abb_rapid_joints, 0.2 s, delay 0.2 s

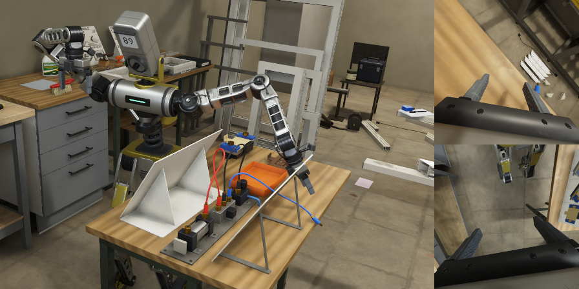R joints 152 43 -107 108 -40 102 -116, 297 -168 370, 0 0 -100, 0 100 0, 110. L joints 41 121 -80 90 -100 53 104, 117 754 85, -16 50 -85, 88 46 10, 73. Torso joints 409. Base. Camera 1749 922 865, -88 -30 -37, -35 93 7
T_ROB_R: MoveAbsJ [152.0,43.3,-107.2,108.5,-39.9,102.2,-116.2], vmax, fine, tool0;
T_ROB_R: g_MoveTo 110.0;
T_ROB_L: MoveAbsJ [40.5,121.1,-80.5,90.0,-100.3,53.3,104.2], vmax, fine, tool0;
T_ROB_L: g_MoveTo 72.5;
Set_torso [409.2];
Set_base [0.0,0.0,0.0];

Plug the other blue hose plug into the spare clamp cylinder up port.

T_ROB_L: MoveAbsJ [44.7,119.8,-81.5,84.0,-91.4,50.9,92.5], vmax, fine, tool0;
T_ROB_L: g_MoveTo 60.1;
Set_base [0.1,0.0,0.0];
